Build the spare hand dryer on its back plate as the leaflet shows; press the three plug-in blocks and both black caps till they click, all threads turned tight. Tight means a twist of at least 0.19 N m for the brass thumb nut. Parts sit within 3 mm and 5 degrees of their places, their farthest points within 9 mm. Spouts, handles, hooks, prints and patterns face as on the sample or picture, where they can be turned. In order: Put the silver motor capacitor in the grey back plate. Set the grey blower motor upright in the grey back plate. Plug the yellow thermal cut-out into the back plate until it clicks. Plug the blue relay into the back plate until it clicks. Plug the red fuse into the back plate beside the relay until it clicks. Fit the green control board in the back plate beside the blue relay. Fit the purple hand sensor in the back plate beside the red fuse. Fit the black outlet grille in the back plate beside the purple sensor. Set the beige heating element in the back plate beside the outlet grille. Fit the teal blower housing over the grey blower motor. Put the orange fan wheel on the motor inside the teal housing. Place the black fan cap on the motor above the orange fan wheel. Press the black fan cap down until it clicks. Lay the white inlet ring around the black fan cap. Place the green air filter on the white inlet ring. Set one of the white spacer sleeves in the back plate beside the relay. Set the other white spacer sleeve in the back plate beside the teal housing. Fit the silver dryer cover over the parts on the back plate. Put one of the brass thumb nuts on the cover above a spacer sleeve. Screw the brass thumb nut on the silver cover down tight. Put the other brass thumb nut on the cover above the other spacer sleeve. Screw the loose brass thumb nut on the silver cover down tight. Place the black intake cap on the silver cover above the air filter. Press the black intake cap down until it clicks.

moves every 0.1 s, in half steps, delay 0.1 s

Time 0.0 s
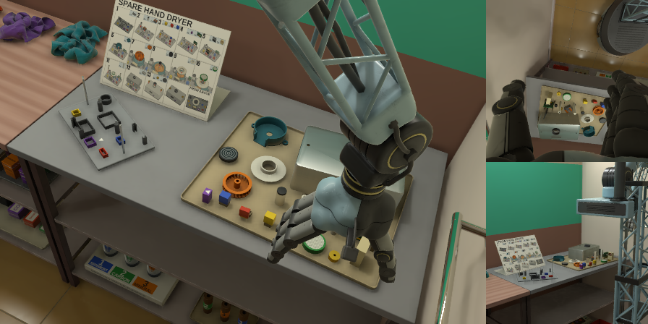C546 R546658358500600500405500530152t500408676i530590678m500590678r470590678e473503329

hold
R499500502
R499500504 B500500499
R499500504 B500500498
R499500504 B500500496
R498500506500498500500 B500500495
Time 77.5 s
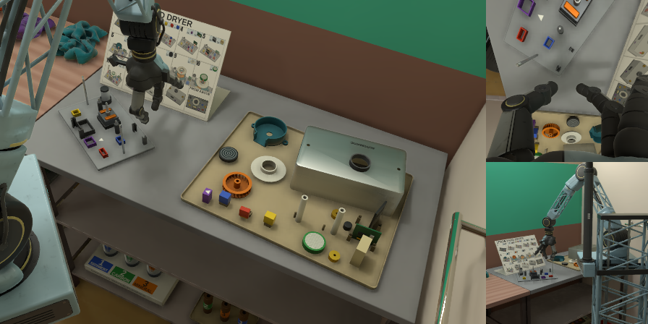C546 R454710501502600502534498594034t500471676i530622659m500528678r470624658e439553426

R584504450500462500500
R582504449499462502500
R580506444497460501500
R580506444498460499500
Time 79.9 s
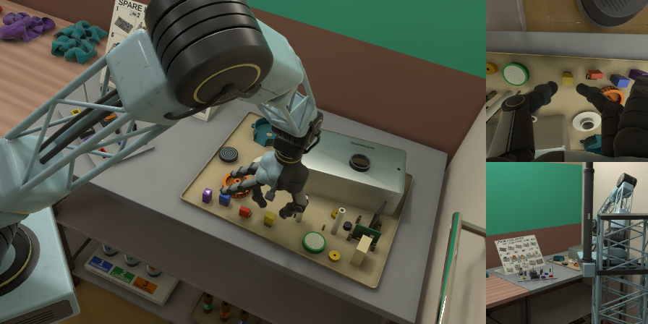C546 R535721433496600502411496545034t500470676i530622659m500528678r470625657e492568366

hold
hold
R497518501
R497538501
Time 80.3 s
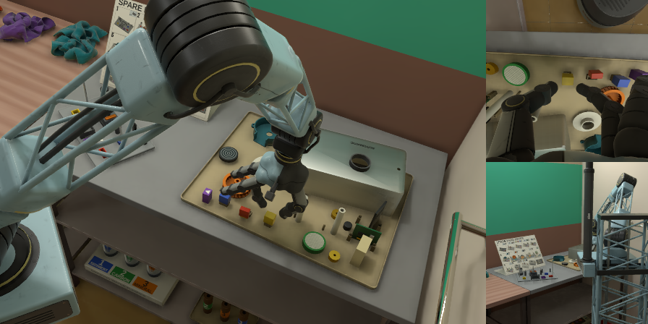C546 R535722433497600501411496546034t500470676i530622659m500528678r470625657e492568366

R497546501
R500538500500502500500
R498522499
R500510500
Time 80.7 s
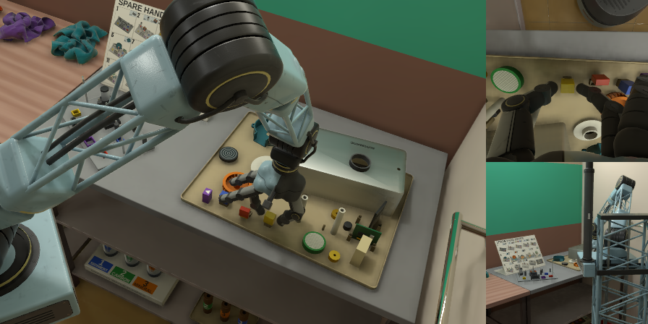C546 R534730433496600501411496546034t500470676i530622659m500528678r470625657e496572369

hold
hold
Rt500504500i500503498m500497500
Rt500505500m500495500
Rt500505500
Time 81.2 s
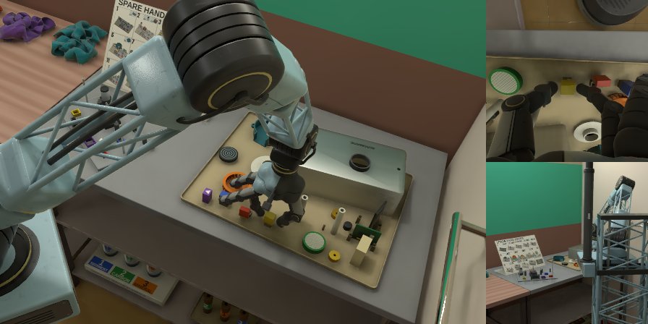C546 R535731433496600501411496546034t500471676i530623659m500528678r470625657e496573369

Rt500505500m500495500
Rt500505500m500495500
Rt500502500m500495500
Rt500506498i500498502m500490497r500497502
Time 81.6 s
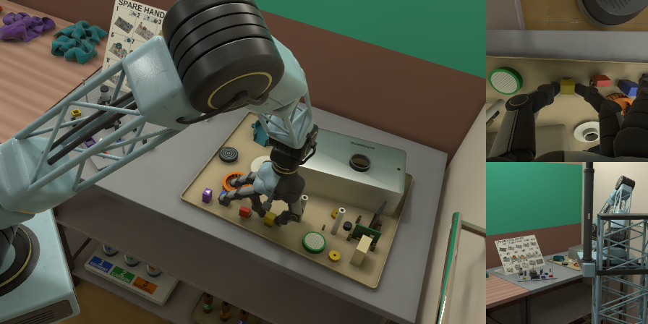C546 R535730433496600501411496546023t500476676i530624657m500522679r470625657e496573369

Rt500513495i500493506m500480492r500494505
Rt500519492m500471487r500493506
Ri500492506m500472487r500492506
Rt500519492i500492506m500471487r500492506
Ri500492506r500492506
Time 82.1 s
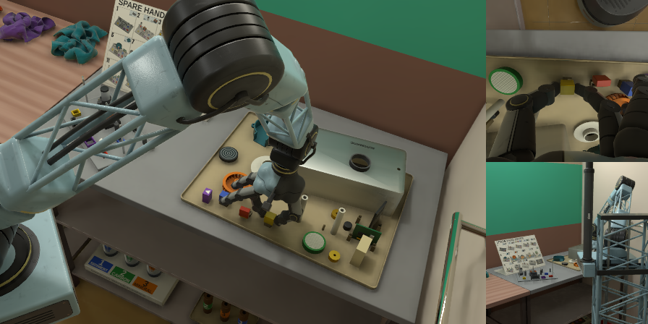C546 R535730433496600501411496546020t500478675i530618663m500521678r470618663e496573369

Ri500492505r500492505
Ri500492505r500492505
Ri500492505r500492505
R500490500i500492505r500492505
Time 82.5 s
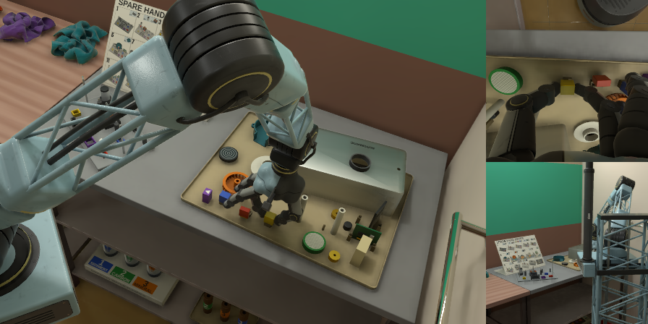C546 R535730433496600501411496546020t500478675i530608669m500521678r470608669e496573369

R500472500i500492505r500492505
R498450499
R497436501
R494420504
